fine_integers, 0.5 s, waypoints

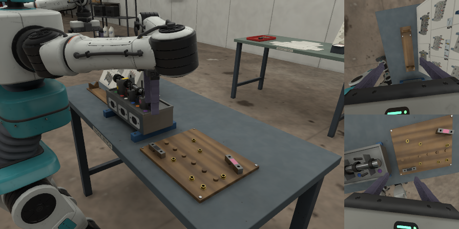R 336 -266 164, 0 0 -100, -48 -88 0, 91. L 443 324 215, 0 0 -100, 99 -15 0, 128. Base. Camera -178 -865 504, 65 63 -43, 70 -71 1
33573,-26617,16375,-30408,7804,-70,9092,44275,32436,21462,23843,20410,10,12786,0,0,0

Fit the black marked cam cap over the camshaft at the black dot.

32030,-30679,6070,-31319,2669,-6,9092,44284,32448,21453,23856,20425,11,12786,0,-1,-1
